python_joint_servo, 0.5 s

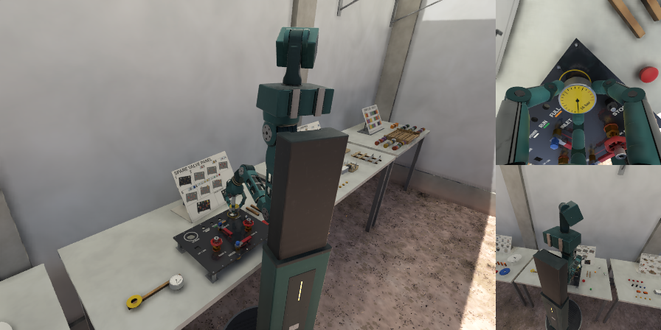R joints -4 -9 122 18 -78 153, 375 55 108, 0 -1 -100, -84 -54 1, 48, tips 0 -32 152, 26 15 152, -29 17 152. Torso joints 796. Base. Camera -727 491 899, 83 -38 -42, -40 -92 4
arm.servo_j([-0.076, -0.154, 2.133, 0.313, -1.357, 2.679])
arm.gripper.move(0.048)
arm.move_thumb(0.000, -0.032, 0.152)
arm.move_index(0.026, 0.015, 0.152)
arm.move_middle(-0.029, 0.017, 0.152)
torso.move(0.796)
base.move(0.000, 0.000, 0.000)

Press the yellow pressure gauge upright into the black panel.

arm.servo_j([-0.090, -0.156, 2.119, 0.312, -1.335, 2.684])
arm.gripper.move(0.033)
arm.move_thumb(0.000, -0.003, 0.139)
arm.move_index(-0.008, -0.003, 0.132)
arm.move_middle(0.007, -0.005, 0.131)
base.move(0.000, 0.000, -0.001)
